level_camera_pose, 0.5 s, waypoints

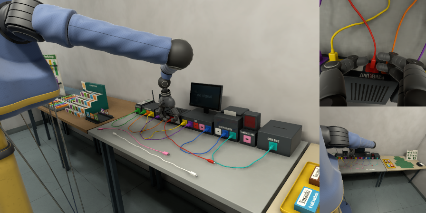R 16 533 1326, 5 99 9, -78 -2 62, 19, tips 0 -22 159, 15 20 160, -15 20 160. Base. Camera 570, -3 31 95, 100 9 0
R504633582505599509422498562019t500500500i500500500m500500500 B500500500

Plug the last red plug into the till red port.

R504628575506599509425498566019t500500501m500501500
